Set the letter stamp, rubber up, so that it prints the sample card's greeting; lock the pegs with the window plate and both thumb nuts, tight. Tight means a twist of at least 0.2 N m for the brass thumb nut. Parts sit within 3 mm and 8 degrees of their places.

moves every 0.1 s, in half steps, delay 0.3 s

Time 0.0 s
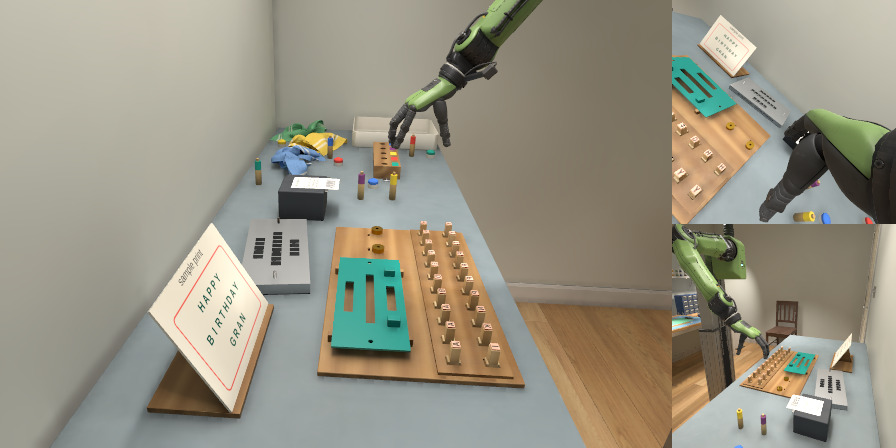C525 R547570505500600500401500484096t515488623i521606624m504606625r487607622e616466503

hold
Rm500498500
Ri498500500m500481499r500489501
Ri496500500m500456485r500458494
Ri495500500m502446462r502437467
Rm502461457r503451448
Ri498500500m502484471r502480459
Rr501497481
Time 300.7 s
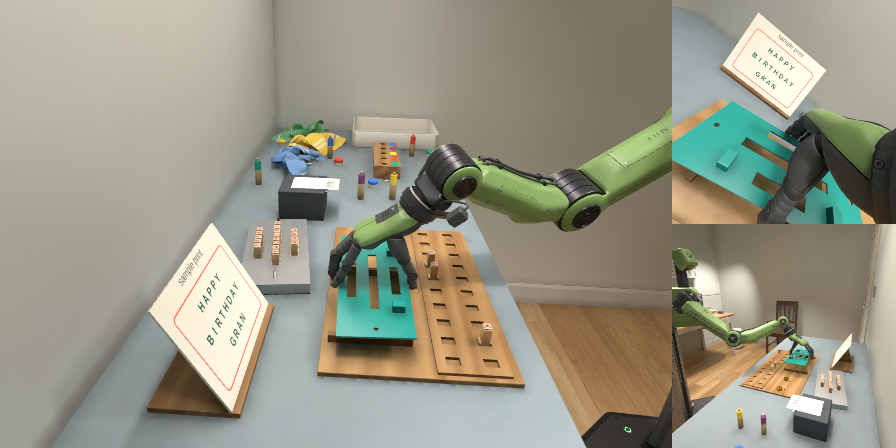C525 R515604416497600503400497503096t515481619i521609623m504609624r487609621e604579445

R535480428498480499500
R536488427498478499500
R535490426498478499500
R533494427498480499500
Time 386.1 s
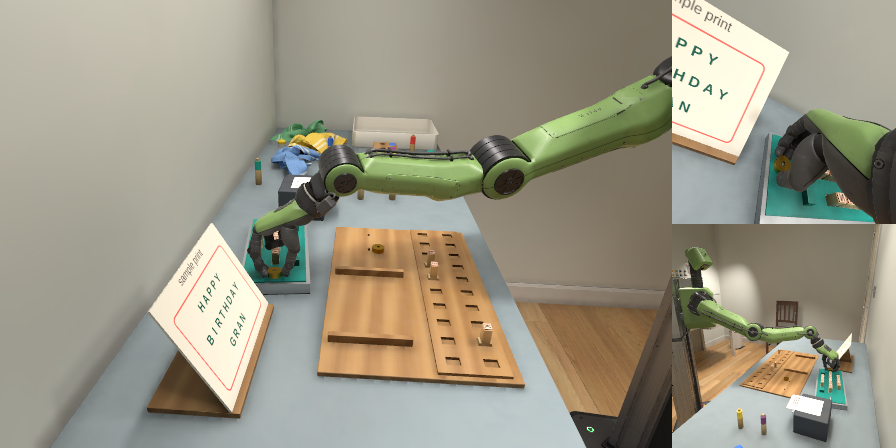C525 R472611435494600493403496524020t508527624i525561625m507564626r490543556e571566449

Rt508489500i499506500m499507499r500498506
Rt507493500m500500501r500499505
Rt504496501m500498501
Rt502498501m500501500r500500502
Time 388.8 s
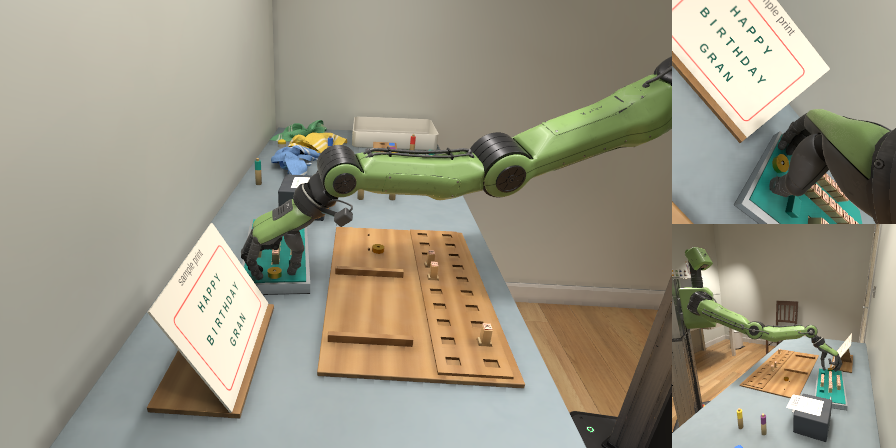C525 R472611435495598517401497486041t513517625i524573625m506573626r490540566e570564447

Rt502507499i500495500m500494499
Rt502508499i500495500m500494499
Rt502503500i500495500m500499500
Ri500495500
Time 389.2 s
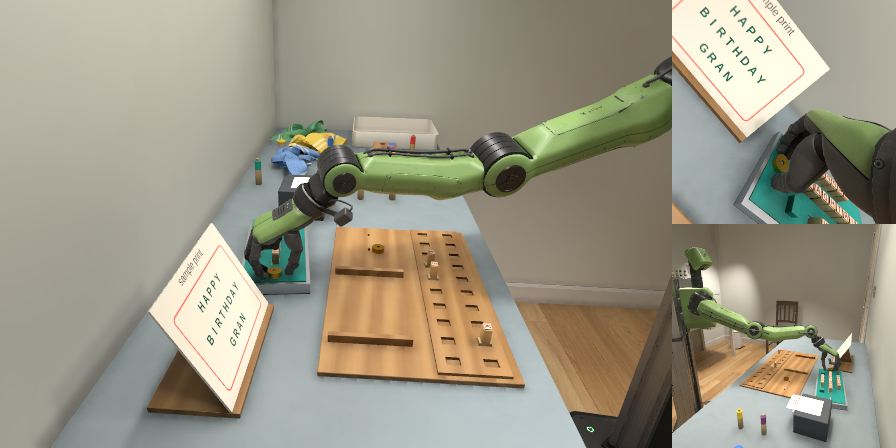C525 R472611435495598517401497486029t513522625i524566625m506565626r490540566e570564447

Ri500494500
Rt500502499i500498499m500498499
Rt501513497i499495498m500494497r500500499
Rt502525493i498489496m499488495r500500497
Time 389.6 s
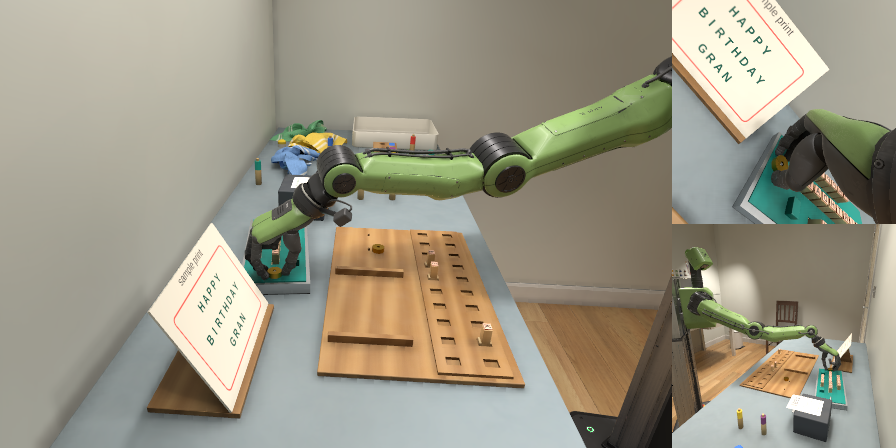C525 R472611435494598517401496486022t515525625i524562626m506563626r490540566e570564447

Rt504534487i497484494m499485493
Rt504532487r500500497
Rt504532487i497483493m500485493r500500497
R500506500498502499500r500500497
R500506500491512498500t503532487r500500497
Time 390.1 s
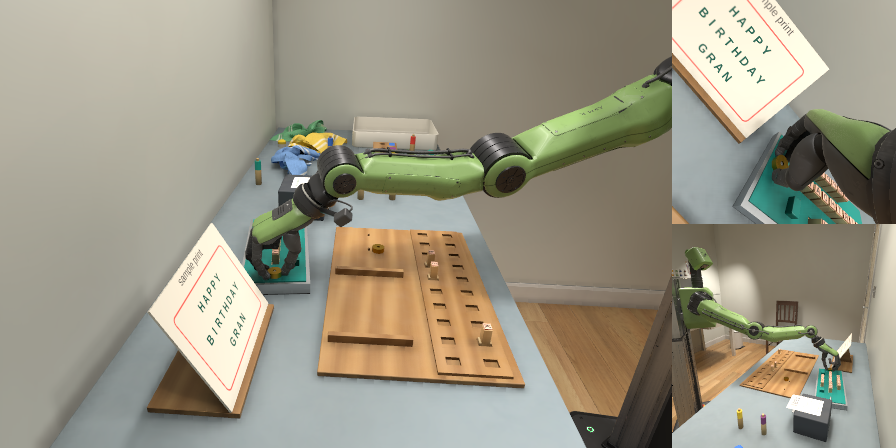C525 R472611435494598517401496487017t515528624i524560625m506561625r490540564e570564447

R499506502484522498500
R499506502481526498500t504532487m498484493r500501497
R499506502481526498500
R499506502482526501500
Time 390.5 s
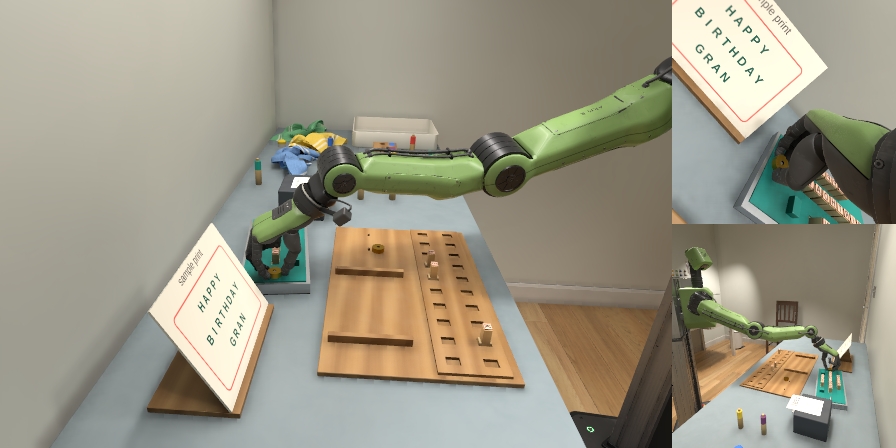C525 R472611435495599515401496490017t515529624i524560625m507561625r490540560e570564448

R499504502482526501500t508532487i496485494r500501499
R500506503480526503500
R500506503483524502500
Rt512532487m500483492r500501499
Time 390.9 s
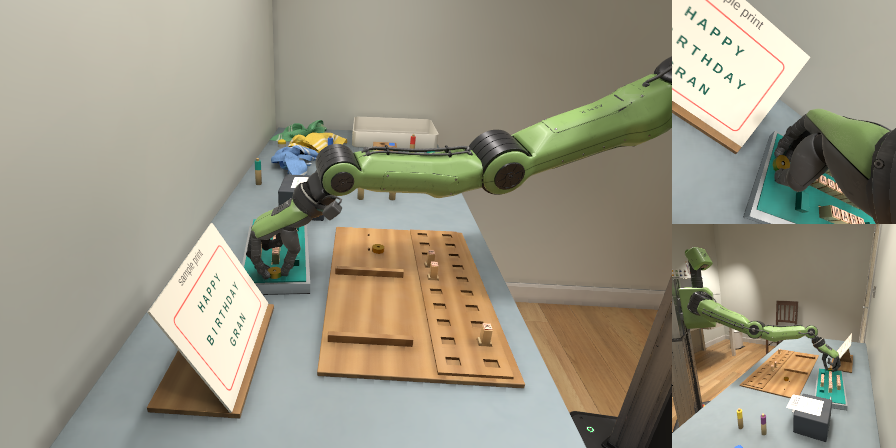C525 R472611435497600502400497509016t511529624i524558625m506561625r490541557e570563448

hold
hold
Rt514532487
hold
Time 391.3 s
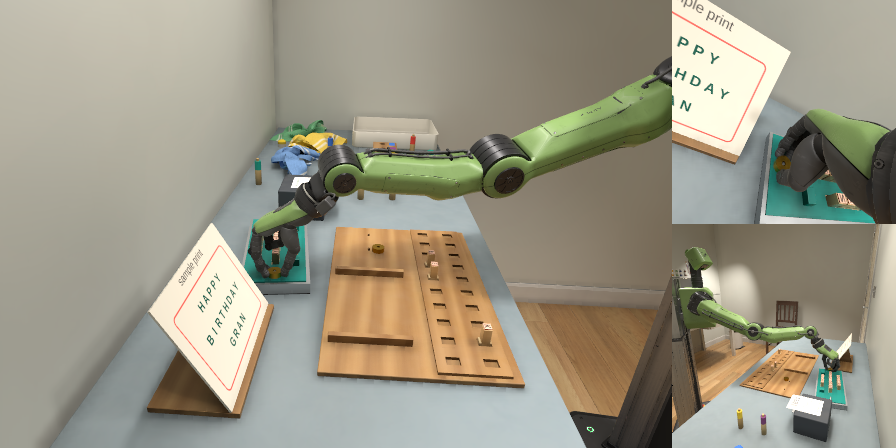C525 R472611434495600493403497523016t508529624i523558625m506562625r490542556e570565449

hold
Rt515533487
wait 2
Rt510521494i498490497m498489496
Rt501504499i500498499m500498499
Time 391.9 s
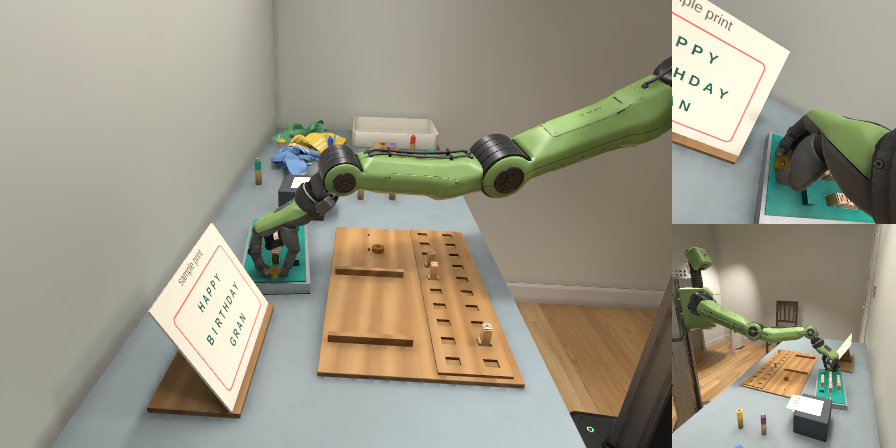C525 R472611435495600493403497523016t510529624i523559625m508562625r490543555e570565449

Rt500499500i500501500m500501500
Rt500498500i500503500m501502500
Rt501497500i499504500m500503500
Rt502494500i500507500m500506500r500499502
Rt505489501i500513500m499512500r500499505
Rt506488501i500510500m499513500r500497506
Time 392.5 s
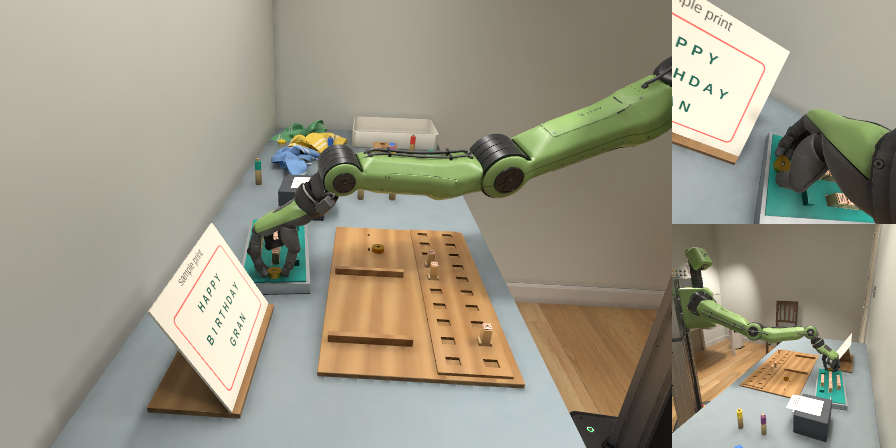C525 R472611435495600493403497524020t509527624i524561625m508563626r490543555e570565449

Rt507490501m499510500r500498506
Rt505493500m499501500r500499505
Rt504495500m500497500
Rt503497500m500496500r500500502
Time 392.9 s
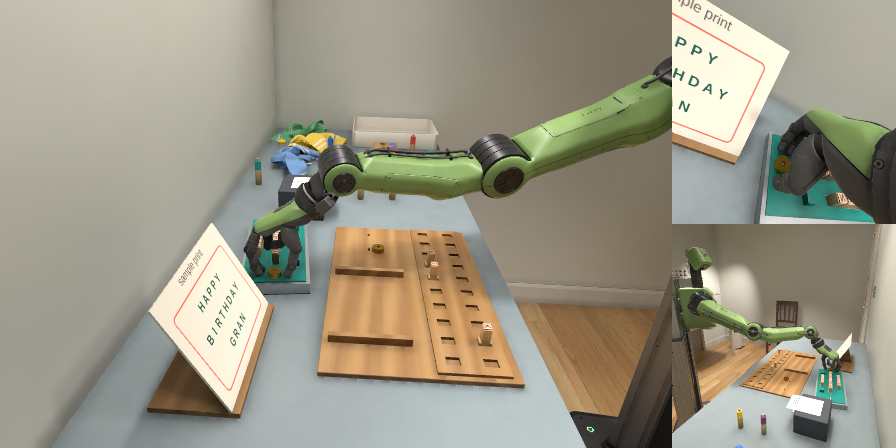C525 R472611435495600493403497524039t513520624i523573625m507575625r490541560e570565449

Rt500501501i500499500m500499500
Rt499512499i500494499m500496499r500500499
Rt500523496i499490498m500492497r500500497
R500504500502498501500t501526494i499490498m500489497
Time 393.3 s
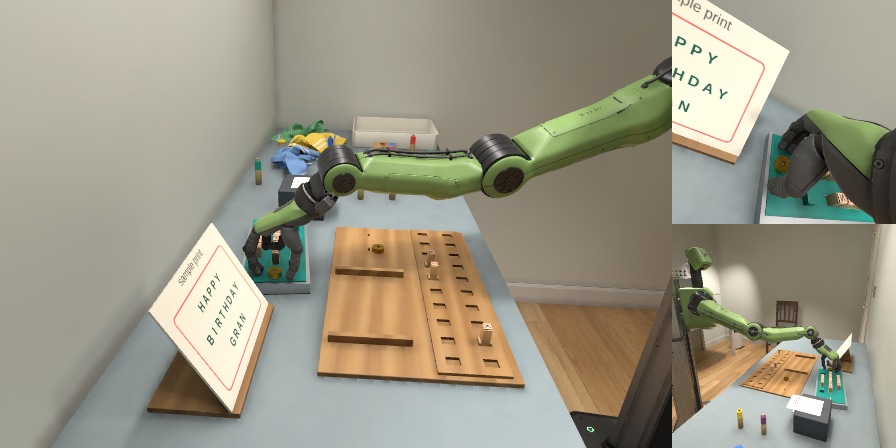C525 R472611435495600493403497524045t517515624i523574625m506575625r490540565e570565449

R497502500508488499500t499493501i501506501m500503501r500500502
R497498500516478499500t499487503
R497500500518474499500t498486502m500507502
R500502497518474499500t498489501
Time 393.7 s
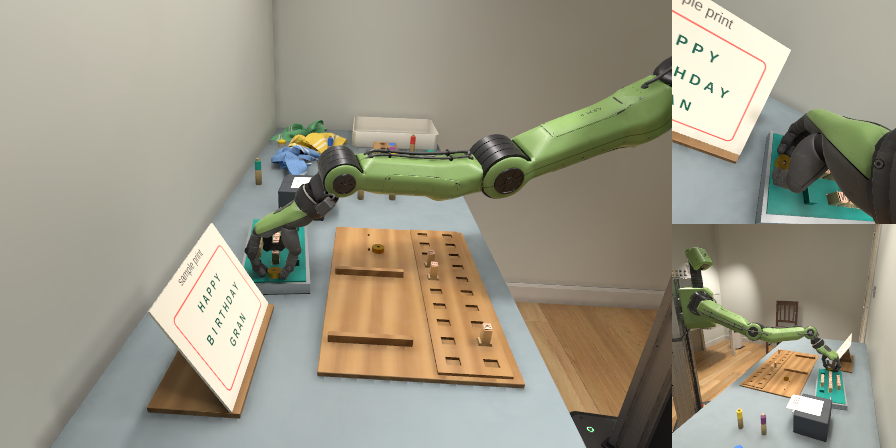C525 R472612434496600493403497523021t516530622i522564624m506567623r490540563e570565449

R502504497518474499500
R501504496518474499500
R500506497518474499500
R501506498517478501500t498499500
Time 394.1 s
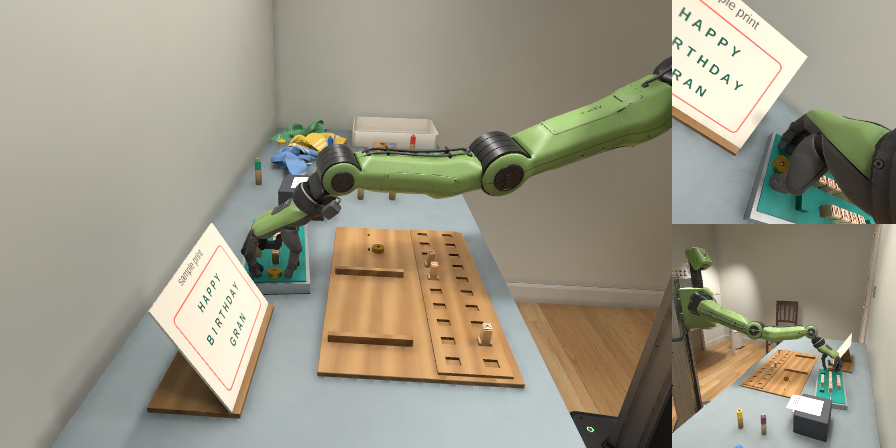C525 R472611435497600504400496506040t516519624i524574625m506574625r490540566e570563448

Rt498500500
Rt499501500
Rt499502500
Rt500503500
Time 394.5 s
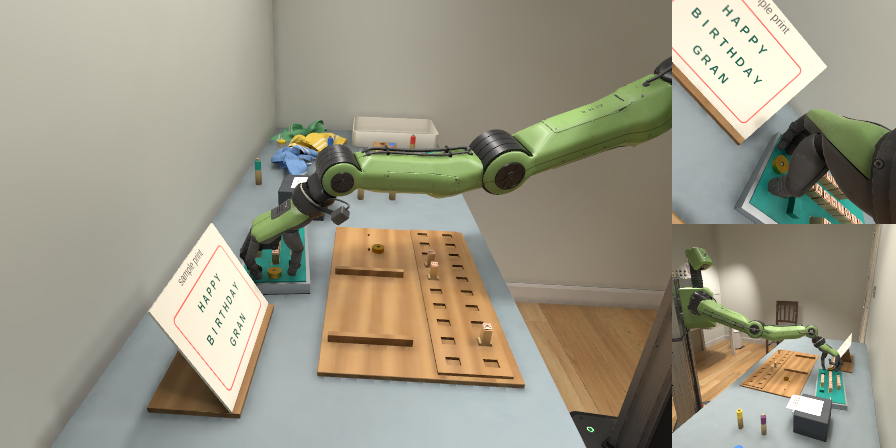C525 R472611435495599516401497488044t515515625i524574625m506574625r490540566e570563447

Rt500504500
Rt500504500
Rt500505500
hold
Rt501505500
hold
Rt502504500
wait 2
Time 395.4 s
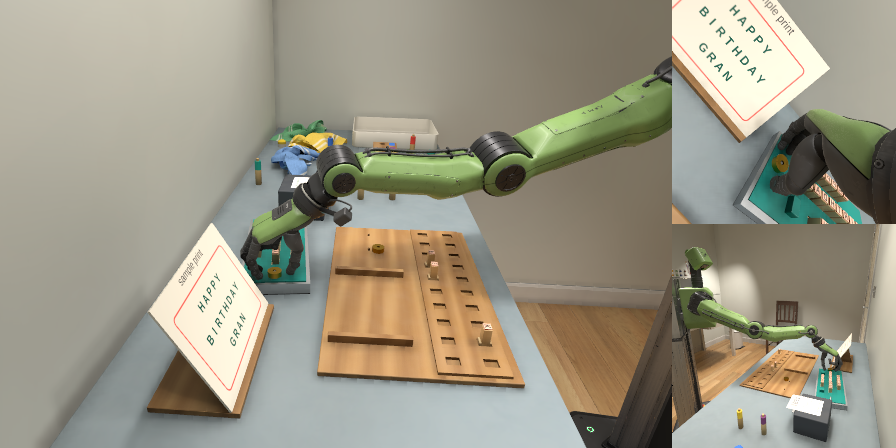C525 R472611435495598517401497486040t514519625i524574625m506574625r490540566e570563447

hold
hold
Rt503503499
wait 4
R498504499500500500500i500501500
Rt502500500
hold
hold
Rt501500501i500502501
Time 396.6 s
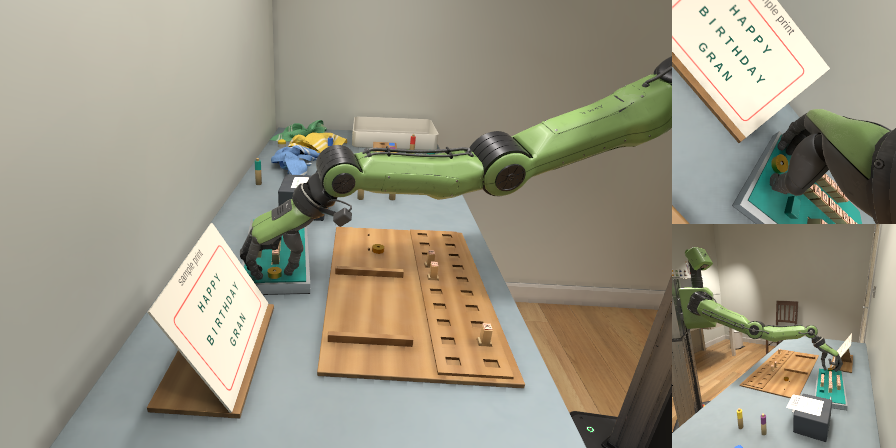C525 R472611435494598517401497486038t515521624i524573625m506574625r490540566e570563447

hold
hold
Rt501499500
Ri500501500
hold
Rt501498500
hold
hold
Ri500502499
hold
Ri500501500
Rt500498501i500499500
hold
Rt500497501i500499500
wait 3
